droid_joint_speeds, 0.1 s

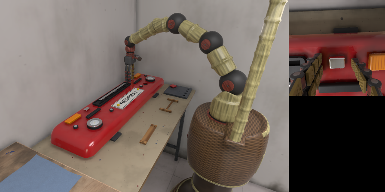R joints 19 42 19 57 0 62 -19, 747 -241 920, -1 0 -100, 1 -100 0, 58. Torso joints 192. Base. Camera 69 958 1471, 37 -81 -46, -90 -43 3

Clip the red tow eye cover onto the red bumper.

[0.07, -0.20, 0.01, 0.13, 0.00, 0.06, -0.07, 0.56, 0.000, 0.000, 0.000, 0.00]
